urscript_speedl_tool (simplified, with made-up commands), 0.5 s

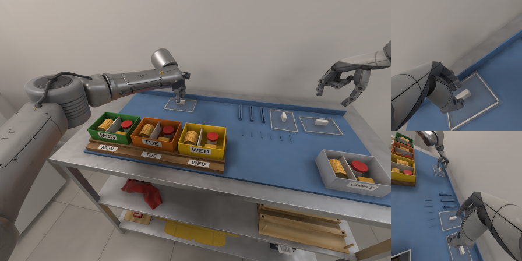R 423 274 457, 0 100 0, -57 0 82, 36, tips 13 15 134, 16 87 136, 7 47 80, -11 43 71. L -77 432 718, 0 100 0, -21 0 -98, 28, tips 15 -28 134, 26 -73 136, 7 -73 135, -11 -43 72. Base. Head 0 42. Camera 490, 0 67 74, 100 0 0

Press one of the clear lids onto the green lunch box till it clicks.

right: speedl(in_tool([0.000, 0.000, 0.000, 0.00, 0.00, 0.00]), a=5)
right: rq_move(167)
right: set_thumb([0.000, 0.000, 0.000])
right: set_index([0.000, 0.000, 0.000])
right: set_middle([0.000, 0.000, 0.000])
right: set_ring([0.000, 0.000, 0.000])
left: speedl(in_tool([0.001, 0.002, 0.034, 0.00, 0.00, 0.00]), a=5)
left: rq_move(185)
left: set_thumb([0.000, 0.000, 0.000])
left: set_index([0.000, 0.000, 0.000])
left: set_middle([0.000, 0.000, 0.000])
left: set_ring([0.000, 0.000, 0.000])
set_base([0.000, 0.000, 0.000])
set_head([0.00, 0.00])
